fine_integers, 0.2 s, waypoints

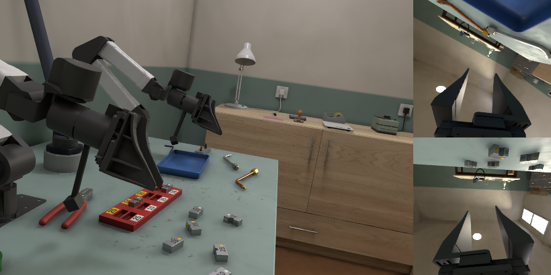R 347 -300 122, 97 4 -23, -10 97 -24, 54. L 351 294 108, 97 -12 -23, 5 96 -29, 53. Camera 518 -823 326, -17 96 -21, 97 20 13
34725,-30027,12198,-2639,17879,-1484,5402,35096,29439,10792,-1625,18030,-2992,5307

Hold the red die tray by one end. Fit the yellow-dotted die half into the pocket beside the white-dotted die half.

34461,-29605,12778,-3654,18158,-1072,4302,34684,26581,11916,-205,18327,-3251,4307
